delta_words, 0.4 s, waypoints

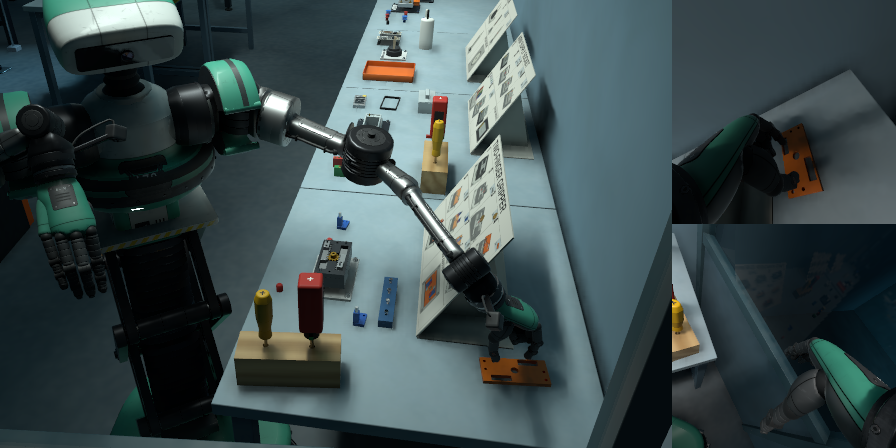R -376 584 764, 0 100 0, 45 1 -89, 96, tips 15 -12 123, 21 106 124, 4 106 125, -13 107 122, -28 104 102. L 328 834 821, 1 100 0, -99 1 -11, 29, tips 15 -16 124, 15 -78 125, 6 -43 74, -10 -40 66, -22 -39 59. Base. Camera 883, 0 55 83, 100 0 0

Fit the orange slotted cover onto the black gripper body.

R right 0 tipaway 0 L right 1 down 25 away 1 open 1t500500500m500500500r500500499l501500499 B500500499
